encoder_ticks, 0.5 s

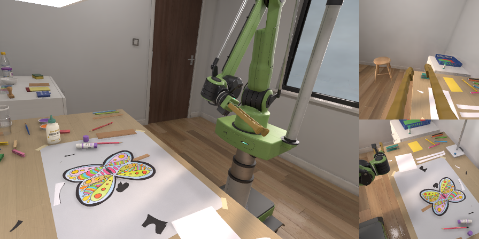R joints -9 12 149 74 76 70, 502 317 1036, 8 96 -26, 93 3 37, 32. Torso joints 191. Camera 1067 626 1263, -58 -73 -35, -80 59 11
1941,2186,3746,2894,2917,2849,32,191

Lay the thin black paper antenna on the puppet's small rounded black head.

1958,2228,3731,2770,2790,2707,16,191
